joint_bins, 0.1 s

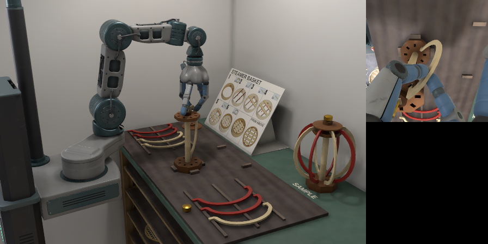R joints -38 45 3 99 10 80 32, 511 39 236, -5 -2 -100, 65 -76 -1, 2, tips 0 -11 158, 119 0 143, 0 11 159, -116 0 145. Torso joints 571. Base. Camera -287 -1317 753, 45 82 -35, 87 -49 -2

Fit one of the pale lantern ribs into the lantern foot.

128 129 128 129 127 127 128 0 128 128 128 128 128 128 128 128 128 128 128 128 128 128 128 128
